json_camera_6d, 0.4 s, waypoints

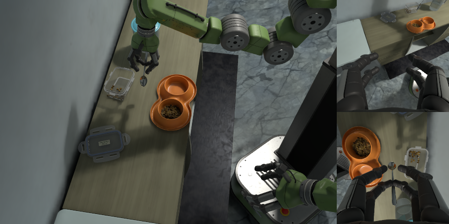R -90 -166 1294, -10 66 74, -97 -24 8, 22, tips 18 -19 146, 18 19 147, -18 6 143, -18 -7 142. L 234 196 957, -60 6 80, 56 -68 47, 64, tips 18 40 147, 18 -40 147, -18 -40 146, -18 40 146. Camera 1128, 0 -57 -82
{"right": {"position": [-0.090, -0.166, 1.294], "rotation": [-0.227, 0.709, -0.668, -0.969, -0.236, 0.078], "gripper": 0.022, "thumb": [0.018, -0.019, 0.146], "index": [0.018, 0.019, 0.147], "middle": [-0.018, 0.006, 0.143], "ring": [-0.018, -0.007, 0.142]}, "left": {"position": [0.234, 0.196, 0.957], "rotation": [-0.567, -0.733, -0.376, 0.562, -0.678, 0.473], "gripper": 0.064, "thumb": [0.018, 0.040, 0.147], "index": [0.018, -0.040, 0.147], "middle": [-0.018, -0.040, 0.146], "ring": [-0.018, 0.040, 0.146]}}

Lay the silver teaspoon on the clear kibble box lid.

{"right": {"position": [-0.140, -0.213, 1.329], "rotation": [-0.291, 0.587, -0.755, -0.943, -0.308, 0.125], "gripper": 0.022, "thumb": [0.018, -0.019, 0.147], "index": [0.018, 0.019, 0.147], "middle": [-0.018, -0.012, 0.132], "ring": [-0.018, 0.012, 0.131]}, "left": {"position": [0.234, 0.196, 0.957], "rotation": [-0.568, -0.732, -0.376, 0.562, -0.679, 0.473], "gripper": 0.065, "thumb": [0.018, 0.040, 0.147], "index": [0.018, -0.040, 0.147], "middle": [-0.018, -0.041, 0.146], "ring": [-0.018, 0.041, 0.146]}}
